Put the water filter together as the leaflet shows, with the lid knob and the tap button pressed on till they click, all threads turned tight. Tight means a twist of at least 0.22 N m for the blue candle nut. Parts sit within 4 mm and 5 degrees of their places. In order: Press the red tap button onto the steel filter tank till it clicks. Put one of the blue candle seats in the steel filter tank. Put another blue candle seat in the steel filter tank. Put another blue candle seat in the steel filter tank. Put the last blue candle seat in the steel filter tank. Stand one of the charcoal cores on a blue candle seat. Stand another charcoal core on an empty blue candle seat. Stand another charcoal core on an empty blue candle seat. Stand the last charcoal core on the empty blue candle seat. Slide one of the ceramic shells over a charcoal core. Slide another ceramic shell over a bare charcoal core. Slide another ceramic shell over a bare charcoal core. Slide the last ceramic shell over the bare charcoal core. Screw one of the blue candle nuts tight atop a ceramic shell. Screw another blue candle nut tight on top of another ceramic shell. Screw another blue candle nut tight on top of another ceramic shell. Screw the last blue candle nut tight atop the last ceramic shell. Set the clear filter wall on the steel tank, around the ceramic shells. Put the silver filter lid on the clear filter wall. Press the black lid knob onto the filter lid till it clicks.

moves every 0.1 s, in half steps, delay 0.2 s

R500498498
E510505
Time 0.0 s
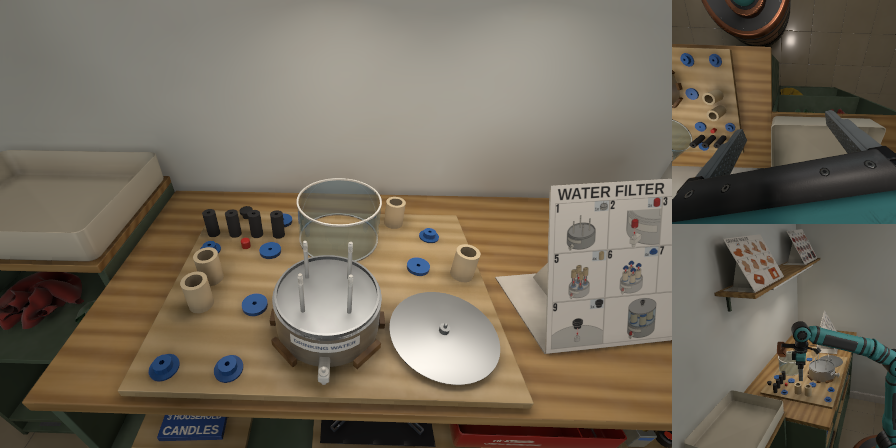C538 R363554356500600500403500477110

E535516
E568531
E600546
E620555
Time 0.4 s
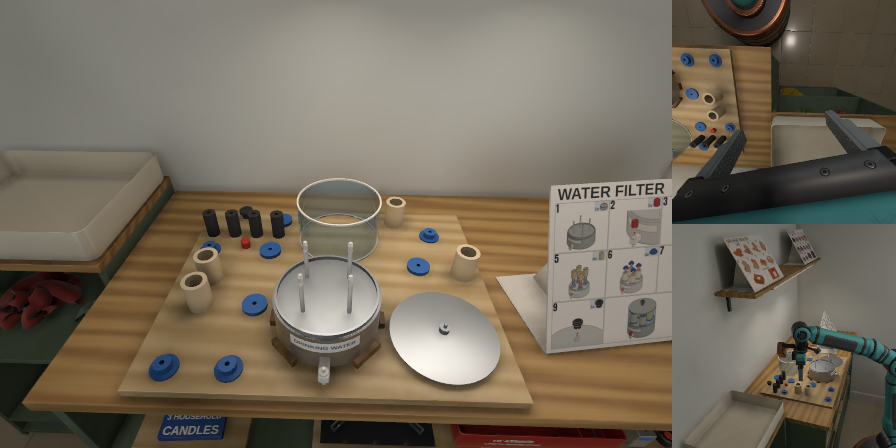C538 R363554356500600500403500477110

E623557
E608550
E577536
hold
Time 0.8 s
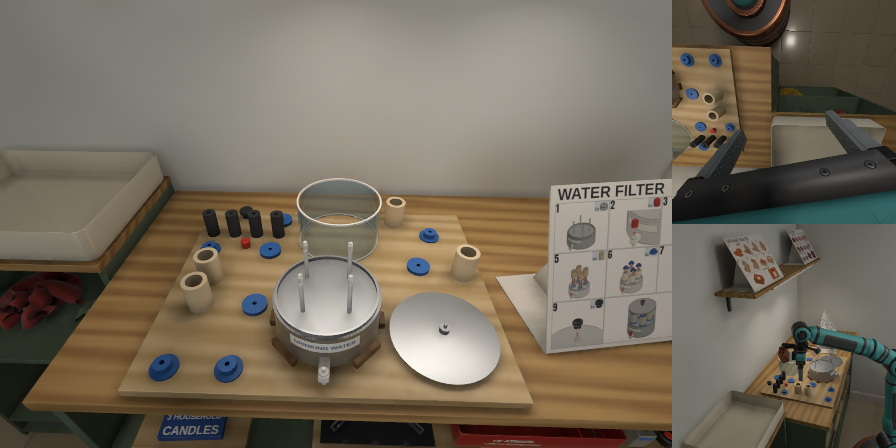C538 R363554356500600500403500477110

hold
hold
hold
hold
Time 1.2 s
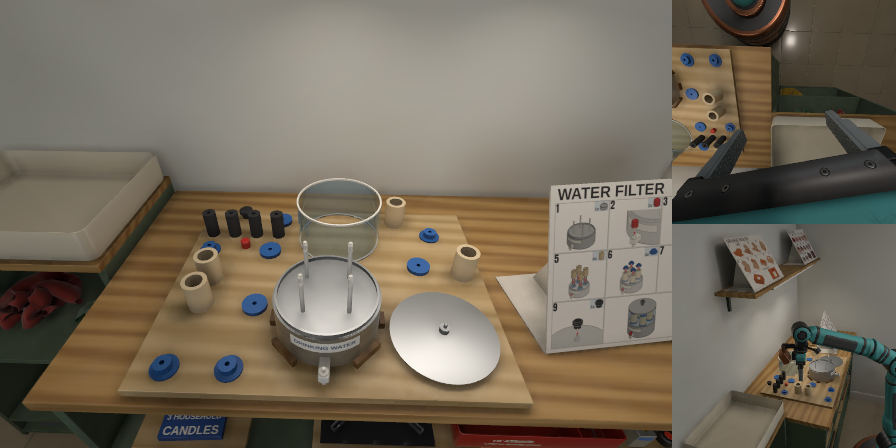C538 R363554356500600500403500477110

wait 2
R524506512502502500500
R546518525506504501500
R572542541508506502500
R587564550510508502488
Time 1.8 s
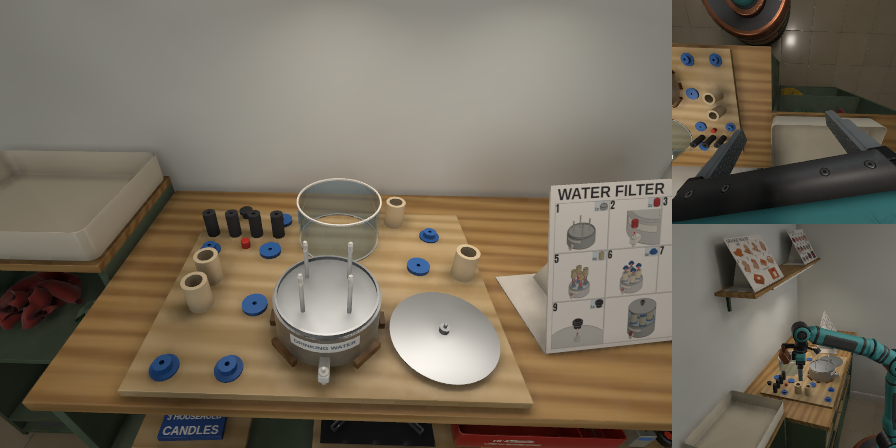C538 R364555357500600500403500478110

R596582556512508503500
R600590559512508502486
R602592560514508501500
R603592561514508501489
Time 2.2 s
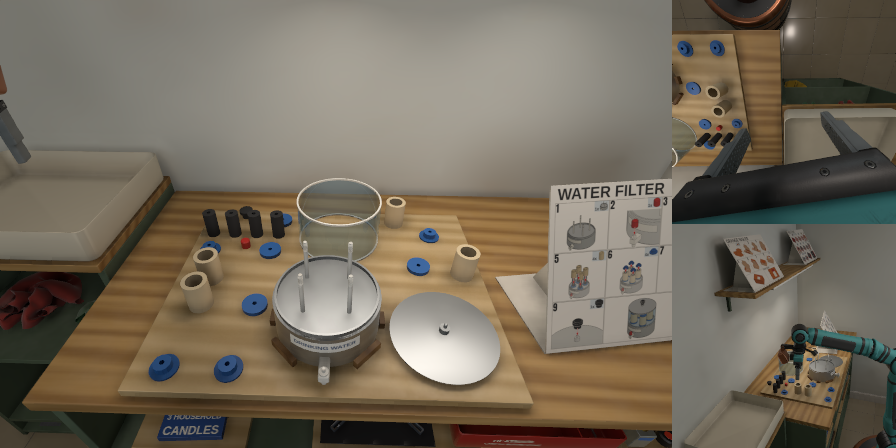C538 R379567366498600506402499482088

R601592560514510500500
R602594561512510500489
R602594561512508502500
R603594562512508502488
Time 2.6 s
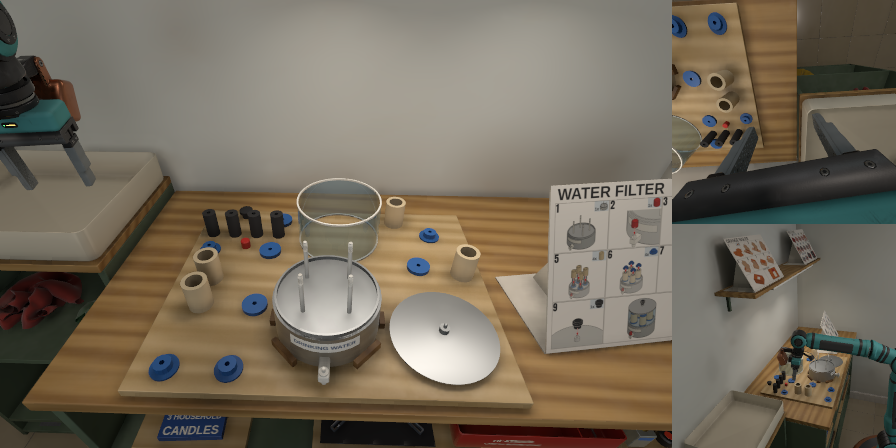C538 R394581376498599512401500487066

R602594560514508502500
R602594560514510500489
R603592560514510499500
R603592561512510499495
